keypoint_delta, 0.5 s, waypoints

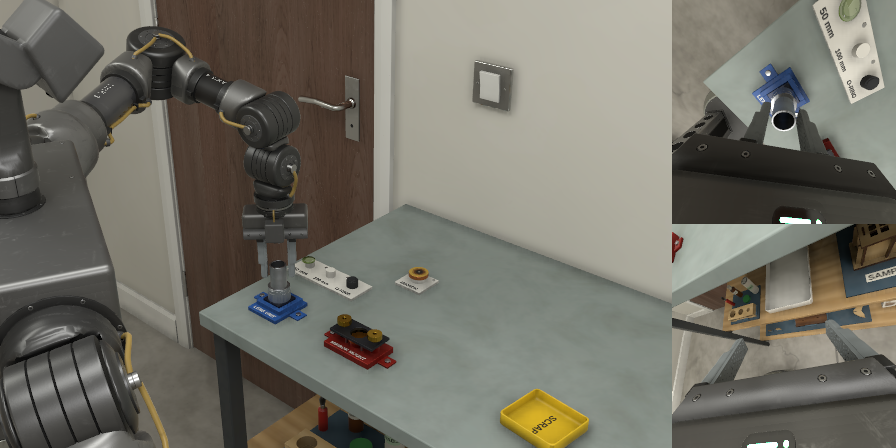R 77 932 896, 23 68 70, 79 29 -54, 110. L -116 800 1366, 0 100 0, 100 0 1, 37. Base. Camera 1699, -1 46 89, 100 2 0

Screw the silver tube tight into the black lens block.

R500500500 L500500500484500500516500500 B500500500
